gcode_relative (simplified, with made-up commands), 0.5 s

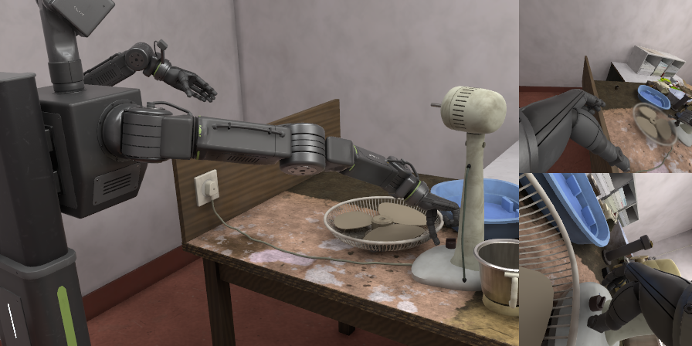R 608 -597 58, -17 -37 -91, 65 -74 18, 53, tips 13 6 104, 20 72 106, 5 72 105, -8 34 55, -18 32 49. L 515 86 375, -9 -79 -60, -98 -2 17, 81, tips 13 10 103, 18 -89 104, 3 -89 105, -11 -90 102, -24 -88 86. Camera -593 -1039 646, 73 61 -31, 62 -78 -7

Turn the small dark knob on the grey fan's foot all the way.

T1 G91 G1 X-19.0 Y27.5 Z47.8 A0.0 B0.0 C0.0 S53.4
T1 M100 (little) -0.2 1.0 1.1
T2 G91 G1 X-0.3 Y-0.1 Z0.1
